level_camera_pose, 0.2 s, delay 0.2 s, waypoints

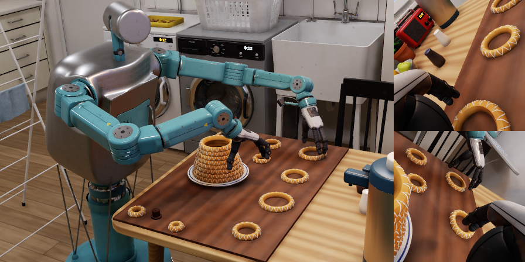R 119 773 1571, 3 100 2, 87 -3 50, 96, tips 15 -20 119, 21 113 120, 4 114 121. L 368 833 1797, 2 100 -3, -34 3 94, 96, tips 15 11 123, 21 -105 124, 4 -105 126. Base. Camera 881, -2 39 92, 100 5 0
R530693643503600502587497550096t500500500i500500500m500500500 L592708699502600497466503594096t500500500i500500500m500500500 B500500500

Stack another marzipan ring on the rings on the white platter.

R536698635503600501593497536096i500499499 Lt500500499i500501500
